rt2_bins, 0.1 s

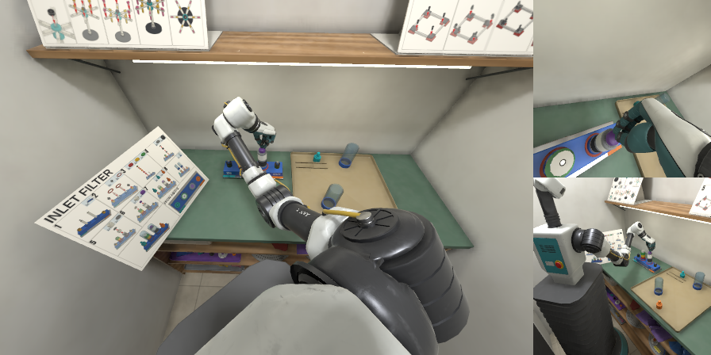R 527 -400 172, 0 1 -100, 4 -100 -1, 0, tips 15 44 124, 24 51 125, 6 50 125, -10 42 56, -22 42 51. Base. Head -38 50. Camera 60 -52 669, 49 -39 -78, -62 -79 1

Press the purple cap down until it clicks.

0 128 128 128 128 128 128 255 128 128 128 128 128 128 128 128 128 128 128 128 128 128 128 128 128 128 128 128
